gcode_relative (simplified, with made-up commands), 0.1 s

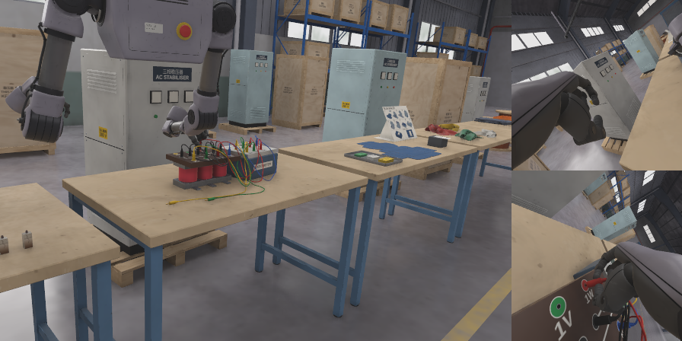R 490 -413 150, -12 -42 -90, 67 -71 24, 0, tips 10 36 108, 22 55 110, 5 45 62, -12 43 56, -28 40 51. L 510 172 283, 42 -43 -80, -62 51 -60, 10, tips 15 -29 108, 22 -64 109, 5 -44 74, -11 -40 66, -27 -37 60. Base. Camera -1198 455 552, 79 -56 -26, -56 -83 7

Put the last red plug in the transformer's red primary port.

T1 G91 G1 X-0.3 Y0.7 Z-2.8 A0.4 B-0.4 C-0.1 S0.5
